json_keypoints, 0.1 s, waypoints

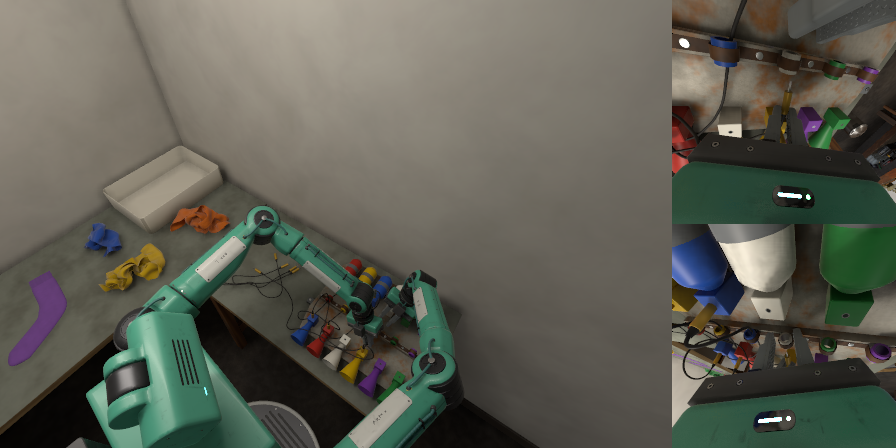R 651 -79 48, -49 21 -84, 14 -94 -32, 27. L 546 -84 53, -9 -33 -94, 18 -93 31, 10. Base. Camera 154 -285 1145, 48 44 -76, 69 -73 1
{"right": {"points": [710.0, -104.0, 149.3, 647.5, -56.7, 55.5, 654.2, -100.6, 40.5]}, "left": {"points": [556.4, -44.6, 165.6, 548.4, -97.8, 57.4, 543.2, -70.3, 48.2]}, "base": [0.0, 0.0, 0.000]}

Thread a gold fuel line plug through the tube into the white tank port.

{"right": {"points": [708.0, -103.9, 148.2, 646.6, -56.1, 53.9, 653.1, -100.1, 39.0]}, "left": {"points": [556.7, -44.4, 162.8, 548.0, -93.1, 53.0, 544.5, -74.4, 46.8]}}
